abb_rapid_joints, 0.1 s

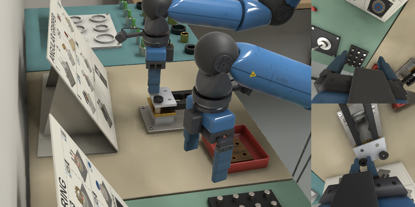R joints -2 17 84 0 -101 -168, 540 -197 93, 0 0 -100, 17 99 0, 24. L joints 0 18 95 0 -114 14, 533 217 163, 0 0 -100, 24 -97 0, 94. Torso joints 803. Base. Camera 819 961 770, -20 -83 -52, -98 22 4
T_ROB_R: MoveAbsJ [-2.4,17.0,84.2,-0.2,-101.1,-168.0], vmax, fine, tool0;
T_ROB_R: g_MoveTo 24.1;
T_ROB_L: MoveAbsJ [0.2,18.1,95.3,0.2,-113.6,13.8], vmax, fine, tool0;
T_ROB_L: g_MoveTo 94.0;
Set_torso [802.6];
Set_base [0.0,0.0,0.0];

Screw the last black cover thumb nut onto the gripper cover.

T_ROB_R: MoveAbsJ [-2.4,17.1,84.0,-0.2,-101.0,-162.2], vmax, fine, tool0;
T_ROB_R: g_MoveTo 0.1;
T_ROB_L: MoveAbsJ [0.2,18.2,95.3,0.2,-113.5,13.8], vmax, fine, tool0;
Set_base [-0.1,0.1,0.0];
